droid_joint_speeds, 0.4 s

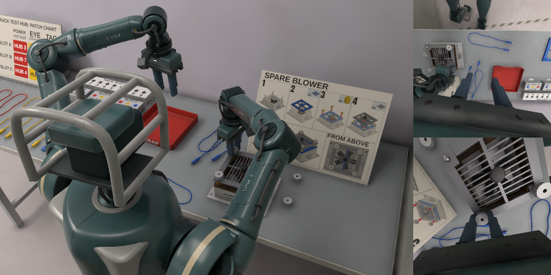R joints 109 -4 -117 64 -59 74 151, 508 56 106, 0 1 -100, -100 4 0, 25. L joints 147 41 -117 96 -48 100 -132, 397 209 354, 1 -1 -100, 0 100 -1, 42. Torso joints 366. Base. Camera -224 -486 968, 56 50 -66, 62 -78 -7

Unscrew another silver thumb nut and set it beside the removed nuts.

[-0.09, 0.06, 0.17, 0.02, -0.20, 0.09, -1.40, 0.86, 0.00, 0.00, 0.00, 0.00, 0.00, 0.00, 0.00, 0.61, 0.000, 0.000, 0.000, 0.000]
